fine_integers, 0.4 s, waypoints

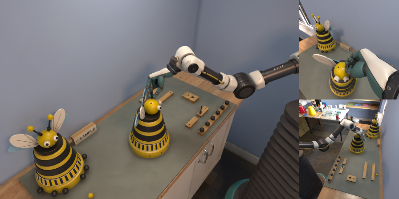R 708 -345 308, 34 39 -86, 72 -70 -4, 1, tips 16 40 124, 24 61 126, 6 50 124, -10 43 56, -22 42 51. Base. Camera 975 398 928, -25 -73 -63, -95 32 -1
70830,-34470,30805,-25993,-10827,-6967,61,1560,4001,12391,2378,6106,12559,591,5019,12408,-1044,4330,5562,-2183,4158,5115,0,0,0

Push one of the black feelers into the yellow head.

70933,-34169,30251,-26000,-10828,-6982,0,1748,4808,12115,2214,5262,12289,597,5036,12412,-1069,4368,5530,-2136,4153,5121,-8,-15,1
